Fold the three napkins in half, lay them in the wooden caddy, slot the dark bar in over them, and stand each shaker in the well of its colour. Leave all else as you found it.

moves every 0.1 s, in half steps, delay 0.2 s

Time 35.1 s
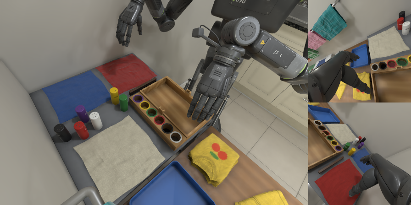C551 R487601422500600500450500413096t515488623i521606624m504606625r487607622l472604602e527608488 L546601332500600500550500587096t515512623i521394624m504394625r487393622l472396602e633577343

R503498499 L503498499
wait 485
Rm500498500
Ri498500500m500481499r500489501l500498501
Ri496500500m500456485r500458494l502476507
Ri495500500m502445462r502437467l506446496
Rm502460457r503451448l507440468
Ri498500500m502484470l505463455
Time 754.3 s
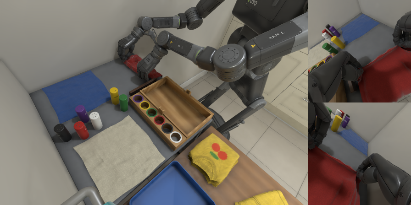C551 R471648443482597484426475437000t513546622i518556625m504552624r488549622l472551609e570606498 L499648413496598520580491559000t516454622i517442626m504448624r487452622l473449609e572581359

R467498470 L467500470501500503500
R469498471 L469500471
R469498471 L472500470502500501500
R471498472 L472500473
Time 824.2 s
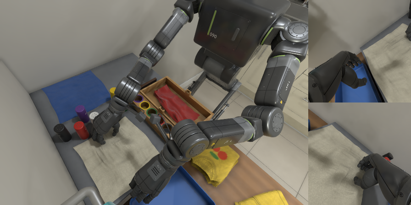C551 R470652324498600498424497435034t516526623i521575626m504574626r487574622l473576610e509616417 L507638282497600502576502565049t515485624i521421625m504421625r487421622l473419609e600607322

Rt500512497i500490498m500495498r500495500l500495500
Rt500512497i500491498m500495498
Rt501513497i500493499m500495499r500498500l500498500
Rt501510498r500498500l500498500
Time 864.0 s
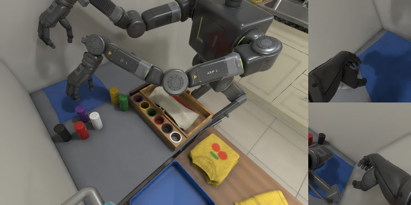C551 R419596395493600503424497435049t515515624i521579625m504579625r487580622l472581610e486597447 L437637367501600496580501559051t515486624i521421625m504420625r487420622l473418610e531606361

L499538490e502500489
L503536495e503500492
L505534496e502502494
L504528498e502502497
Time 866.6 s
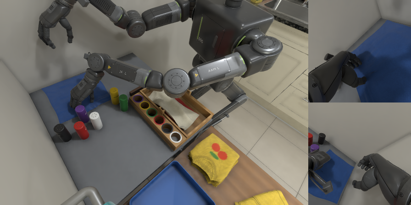C551 R419596395493600503424497435049t515515624i521579625m504579625r487580622l472581610e486597447 L436652364501600497580501559043t515482625i521425625m504424625r487425622l473423610e531605356

Lt502484497i500506499m500503499r500502500l500502500
Lm500503500
Lt502485497i500506499m500504500r500502500l500502500
Lt500493499m500504500r500503500l500503500
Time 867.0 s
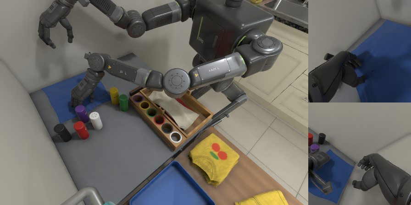C551 R419596395493600503424497435049t515515624i521579625m504579625r487580622l472581610e486597447 L436653365501600497580501559032t515476623i521431624m504427624r487430622l472428610e531605356

Lt499500501i500503500r500504500l500504500
Lt499504502i500501501l500504500
Lt499505502r500503500l500503500
Lt500504501r500503500l500503500
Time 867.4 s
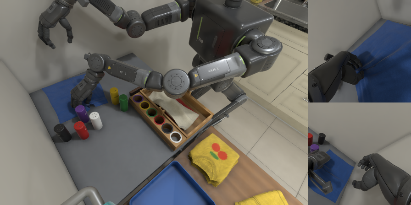C551 R419596395493600503424497435049t515515624i521579625m504579625r487580622l472581610e486597447 L435653364500600496580502559015t516463622i521434624m504431625r487433622l472431610e531605356

Lt500503501i500501500r500501500l500501500
Lt500505501i500499500m500499501r500497500l500498500
Lt500508501i500497500r500494500l500494500
Lt499509501i500496500m500498500r500494500l500494500
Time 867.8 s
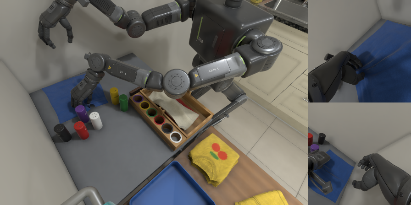C551 R419596395493600503424497435049t515515624i521579625m504579625r487580622l472581610e486597447 L435653364500600496580502559019t516467623i521434625m504432624r487437622l472435610e531605356

Lt499510502i500496501m500499500
Lt499511502i500496501
Lt499509502i500498501m500501500r500501500l500501500
Lt499509502
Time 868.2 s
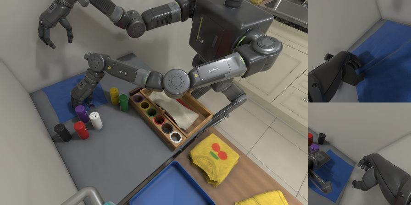C551 R419596395493600503424497435049t515515624i521579625m504579625r487580622l472581610e486597447 L435653364500600496580502559024t515470623i521432625m504430625r487430622l472428610e531605356

Lt500503501m500499500r500504500l500504500
Lt500494499i500504499m500501500r500505500l500505500
Lt501487496i500508498m500504499
Lt501485496i499509498m500505499
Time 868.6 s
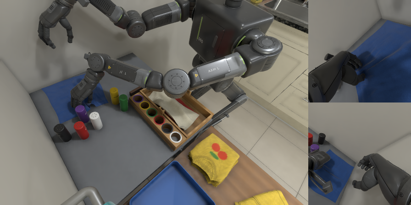C551 R419596395493600503424497435049t515515624i521579625m504579625r487580622l472581610e486597447 L435652364500600496580502560025t515471624i521431625m504430625r487433622l472431610e531605356

Lt501488497r500502500l500501500
Lt500498500i500503500l500502500
Lt500503501r500503500l500503500
Lt499505502i500501500
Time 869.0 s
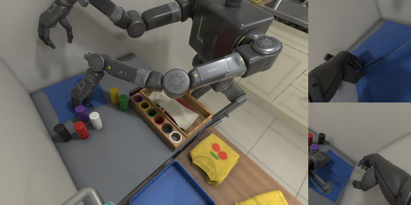C551 R418596395493600503424497435049t515515624i521579625m504579625r487580622l472581610e486597447 L435653364500600496580502559006t516458620i521438624m504435624r487437622l472434610e531605356

Lt500503501m500501500
Lt500499500i500503499l500501500
Lt500496499i500504499m500502500r500501500e500496500
L506504499500500500500t501489496i500508498m500503499
Lt502485494i499510497m500505499l500501500e499492497
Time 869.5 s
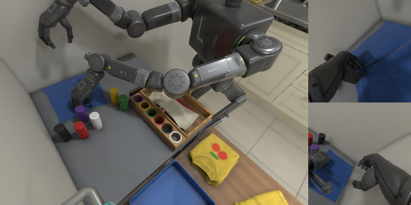C551 R419596395493600503424497435049t515515624i521579625m504579625r487580622l472581610e486597447 L435653364500600496580502559010t516462622i521437624m504436624r487439622l473437610e531606356

Lt502484493i499512497m500505499r500501500
Lt502486493i499513496m500505499l500502500e497490501
L506502502498500499500t502485492i499514495m500505498r500502500l500502500
Lt502484492i499515495r500503500l500502500e497492498
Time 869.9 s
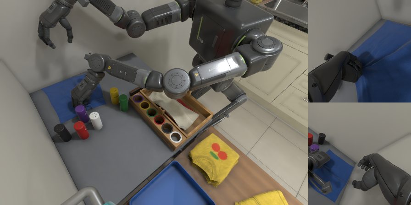C551 R419596395493600503424497435049t515515624i521579625m504579625r487580622l472581610e486597447 L435653364499600496580503559000t516453619i521440624m504440623r487440622l473438610e531604355

Lt502483491i499516494m500505498l500502500
Lt503482491
L506502499i500517494m501505499r500501500l500502500e500490500
L506502499500500500500e499488497
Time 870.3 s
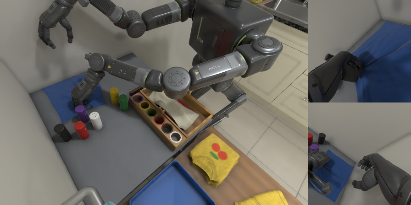C551 R419596395493600503424497435049t515515624i521579625m504579625r487580622l472581610e486598447 L435653364499600495580504559000t516453620i520440624m504442623r487443622l473440610e531602354

Lt503481490m501506498r500501500
Li499518494r500502500l500501500
Lm500506498
Lt502480489i498518493l500501500
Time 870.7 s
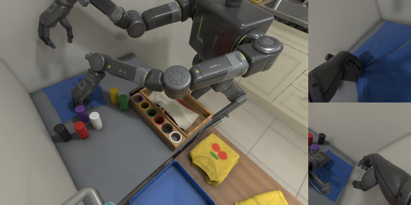C551 R419596395493600503424497435049t515515624i521579625m504579625r487580622l472581610e486597447 L436653364499600495580504559000t517453620i522440625m504443624r487444622l473442610e531601353

Lt502479489i497518493m500505498r500501500l500502500
Li497519493m500505498
Lr500501500
Lt503479489i499520492
Lm501505498r500501500l500501500
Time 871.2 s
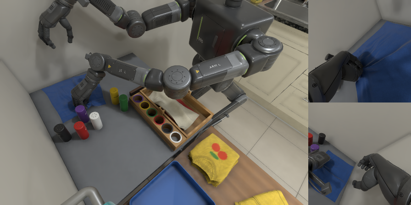C551 R419596395493600503424497435049t515515624i521579625m504579625r487580622l472581610e486597447 L435653364499600495581504559000t516452620i521440626m504445623r487446622l473444610e531601353

Lt503478488
hold
R503502499 L506502499500498500500
R500508500 L506500502498498503500
R498516499e497506512 L506496502495500508500e502496489
R497520501e495508518 L505492503491500511500e502492485
R497526501m500501500l500501500e498512515 L505490503489500514500e502494485
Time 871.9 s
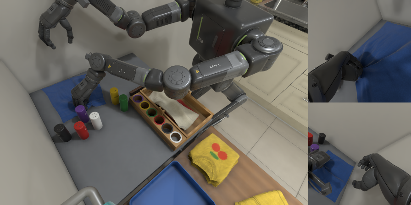C551 R418597395493600503424497435049t515515624i521579625m504579625r487580622l472581610e486598447 L435652364498600494580505560000t515452621i519440626m504445624r487447622l473446610e531601352

R496530500502500501500 L505490503488500516500
R496534500 L505490503488500519500
R496538500 L505492503487500520500r500501500
R494542501501500503500 L506494502487500520500
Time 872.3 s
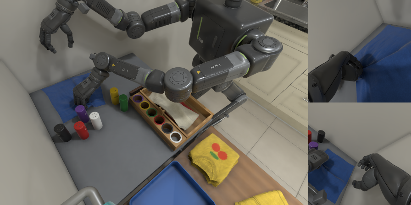C551 R417602395493600503424497435049t515515624i521579625m504579625r487580622l472582610e486600450 L436651365489599487579517559000t515452621i519440626m504445624r487447622l473446610e532600349

R493544500 L506494502487502520500
R493546500502502501500t500499500r500501500 L506496502486502517500
R494548498502502501500 L504498500489500517500
R494550498 L504498500491500513500
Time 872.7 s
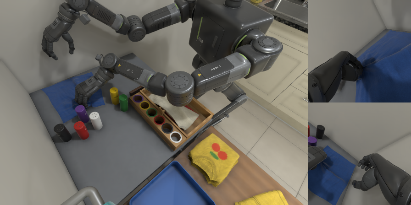C551 R415611395492600504424496435050t515515624i521579625m504580625r487580622l472582610e487605451 L436650365475594479576533556000t515452621i519440626m504445624r487448622l473446610e534602346

R493550500502502504500 L504498500492500512500
R494550501i500501500m500501500l500501499
R494550501503502502500 L502498501498500503500
R494548501
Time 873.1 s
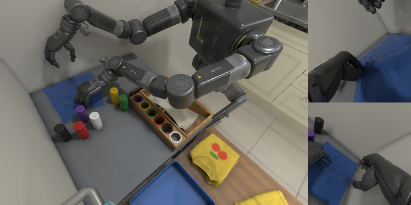C551 R413621395491599505424497436050t515514624i521579625m504580625r487580622l472582610e488610452 L436650365466590473572544553000t515452620i519440626m504445624r487448622l473446610e534604345

R494546501502502501500
R497546501 L503498499
R498544499501500503500
R500540500
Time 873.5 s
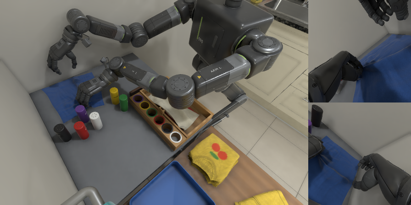C551 R412631395490599507423497436051t515514624i521580625m504580625r487580622l472583609e490615453 L436650365465589472572545553000t515452620i519440626m504445624r487448622l473446610e534604345

R502536501
R502532501500500500500
R502528501
R500524500 L503498499
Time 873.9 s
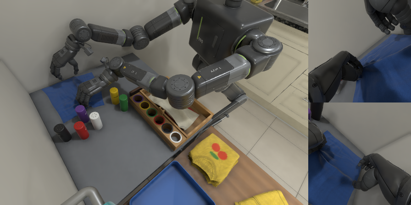C551 R411640395489599507423496436051t515514624i521580625m504580625r487580622l472583609e492619454 L436650365465589472572545553000t515452620i519440626m504445624r487448622l473446610e535604345

R500518500
R503514499
hold
hold
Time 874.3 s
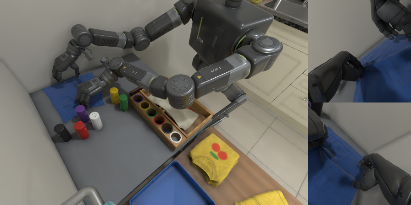C551 R411645395490599507423497436051t515514624i521580625m504580625r487580622l472583609e493620454 L436650365465589472572545553000t515452620i519440626m504445624r487448622l473446610e535604345

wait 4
R502496501
hold
hold
R502498501
hold
hold
R501506498m500499500
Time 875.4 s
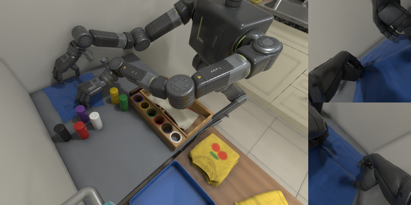C551 R411646396490599507423497436051t515514624i521580625m504580625r487580622l472583609e493621454 L436650365465589472572545553000t515452620i519440626m504445624r487448622l473446610e535604345

R501514498498500499500t500501500r500499500l501499500
R501520498t501505500i500498500
R501518498498500499500t500501500i500499500m500499500
R501514498
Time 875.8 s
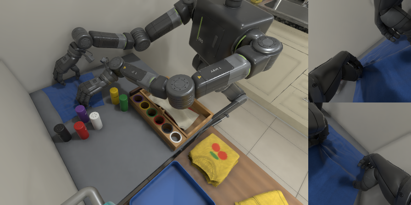C551 R411649395490599507423497436050t515514624i521580625m504580625r487580622l472582609e493621454 L436650365465589472572545553000t515452620i519440626m504445624r487448622l473446610e535604345

R503512499 L501496498
R503510499500500500500
R503508499
R502506501
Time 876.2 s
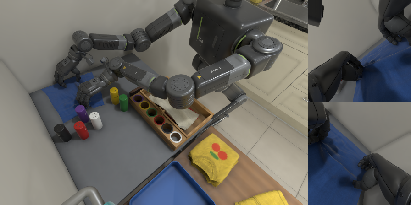C551 R410652395491599506423497437048t515515624i521579625m504579625r487580622l473582609e494622454 L436650365465589472572545553000t515452620i519440626m504445624r487448622l473446610e535604345

R502508501
Rt501500501
hold
hold
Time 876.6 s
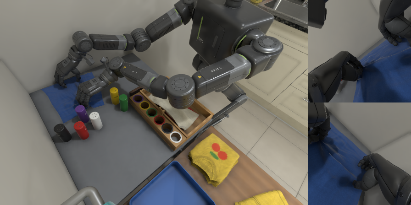C551 R410652395491599506423497437049t514515624i521579625m504579625r487580622l473582609e494622454 L436650365465589472572545553000t515452620i519440626m504445624r487448622l473446610e534604346

Rt501502500i500499500m500499500r500495500l500495500
Rt501508499i500496500m500498500r500494500l500493500
R503508502500500500500t502517497i499491499m500495499
Rt502528494i499486498m500492498r500497500
Rr500497500l500498500
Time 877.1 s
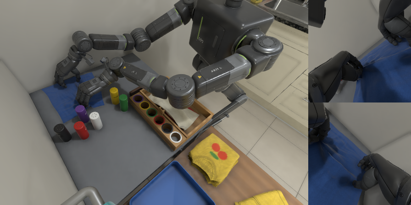C551 R410652395491599507423497437048t515515624i521578625m504578625r487576622l473577609e493621454 L436650365465589472572545553000t515452620i519440626m504445624r487448622l473446610e534604346

Rt500494502i500503501m500501501r500501500l500501500
Ri501508502l500502500
Ri501510502
Rt500486502i501508501
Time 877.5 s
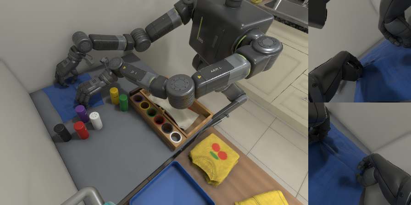C551 R410653395491599506423497437017t516537621i520567624m504571624r487572622l473575609e494622454 L435650365465589472572545553000t515452620i519440626m504445624r487448622l473446610e534604346

Rt500486501i500505500
Rt500485501
Ri500497500m500498500r500499500l500499500
Ri500495500
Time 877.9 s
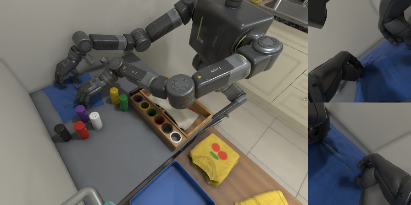C551 R410652395491599506423497437035t515526623i521577626m504574625r487575622l473577609e494622454 L436650365465589472572545553000t515452620i519440626m504445624r487448622l473446610e534604345

Rt500489502
Rt501494502i500499500r500498500l500498500
Rt501503500i500498499m500499499r500494500l500494500
Rt501499500i500499500m500501500r501500500l500500501
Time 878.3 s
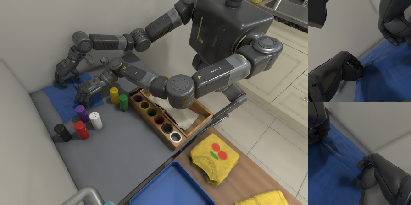C551 R410652395491599506423497437037t515521624i521574626m504573625r487574622l473576609e494622454 L436650365465589472572545553000t515452620i519440626m504445624r487448622l473446610e534604345

Rm500501500r500502500
Rt500497501l500503500
Rt500500501i500499500r500497500l500496500
Rt501505499i500496499m500498500r500494500l500494500
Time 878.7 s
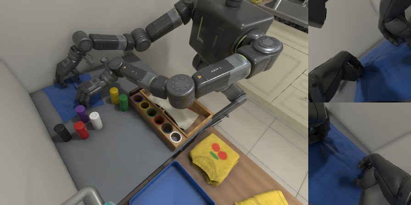C551 R410652395491599506423497437035t515523624i521573625m504573625r488572622l472575610e494622454 L436650365465589472572545553000t515452620i519440626m504445624r487448622l473446610e534604345

Rt501513497i500493498m500496499l500495500
R502508501t502520495i499490498m500494499r500497500l500497500
Rt502519495i499492498
Rt502512497i500495499m500496499r500498500l500498500
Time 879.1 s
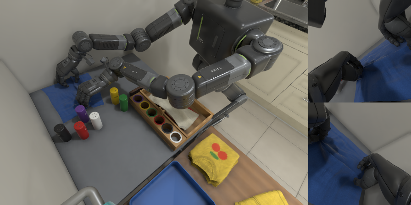C551 R410652395491599507423497437031t515524624i521569625m504571625r487568622l472570610e494622454 L436650365465589472572545553000t515452620i519440626m504445624r487448622l473446610e534604346

Rt499485504i501508502m500502501r500503500l500504500
Ri501510503
Ri501512503
Rt499488502i501509502
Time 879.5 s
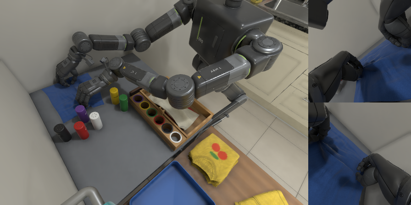C551 R410653395491599506423497437011t516538621i521562623m504567624r487567622l472569610e494622454 L435650365465589472572545553000t515452620i519440626m504445624r487448622l473446610e534604345

Rt499491502i500505501m500499500r500499500l500499500
Rt499491502
Rt500499501i500499500r500495500l500495500
Rt501508498i500492498m500498499r500495500l500494500
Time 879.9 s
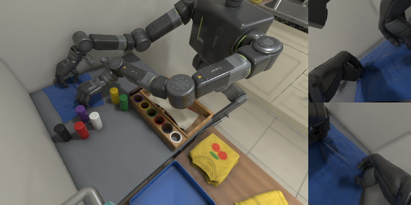C551 R410652395491599506423496437026t515528623i521570626m504569625r487570622l472572610e494622454 L436650365465589472572545553000t515452620i519440626m504445624r487448622l473446610e534604345

Rt502516496i499488497m500496499
Rt502517495i499490498
Rt503522492i500490497m501495498r500499500
Rt501513495i500492498m500495499r500497500l500498500
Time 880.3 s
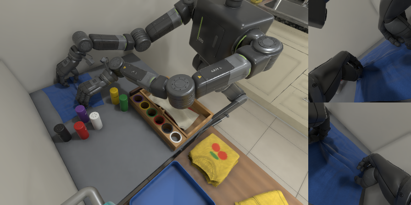C551 R410653395491599506423497437018t515531623i521564624m504567624r487564622l472566610e494622454 L436650365465589472572545553000t515452620i519440626m504445624r487448622l473446610e534604346

Rt500500501i500497500m500498500r500497500l500497500
Rt499494503i500499500m500500501r500497500l501497500
Rt500500501i500496499m500499500r500497500l501497500
Rt500501500i500496499m500498500l500497500
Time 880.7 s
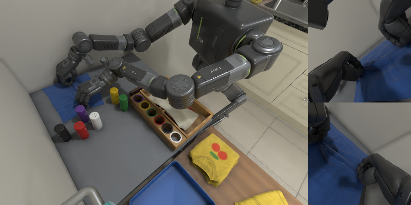C551 R410653395491599506423497437000t517548618i521558623m504561623r487562622l472564610e494622454 L435650365465589472572545553000t515452620i519440626m504445624r487448622l473446610e534604345

Rt501507498i500493499m500497500
R505502503500500500500m500497500r500498500
Rl500498500
Rt500506498i500492498m500497500r500497500l500498500
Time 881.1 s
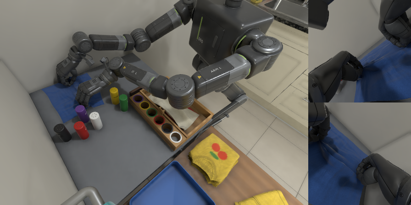C551 R410653395491599506423496437000t517547619i521558623m504560624r487559622l472560610e494622454 L436650365465589472572545553000t515452620i519440626m504445624r487448622l473446610e534604345

Rl500498500
Rt501510495i499489496m500496499r500498500l500498500
R504504500500500500500i499489496r500498500l500498500
R506502502t501504499i499492498m500499500
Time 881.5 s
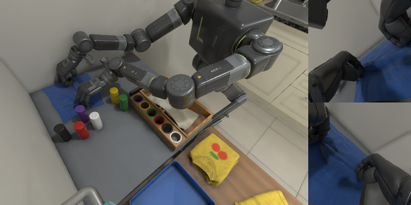C551 R410653395490599505423496437000t516548620i521558625m504556624r487556622l472558610e494622454 L436650365465589472572545553000t515452620i519440626m504445624r487448622l473446610e534604345

Rt500495502i500496499m500502501
Rt499490504i500499500m500503502r500499500l501499500
Rt499494504i500497500m500498501r500494500l501494500
Rt500496503m500497501
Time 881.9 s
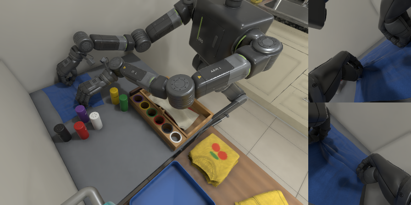C551 R410652395490599505423495437000t516548620i521557625m504555624r487554622l472556610e494623454 L436650365465589472572545553000t515452620i519440626m504445624r487448622l473446610e534604345

Rt500500501i500496500m500496500r500494499l500494499
Rt500503501i500495500m500496500
Ri500494500m500495500
Rt500504500i500493499m500495500
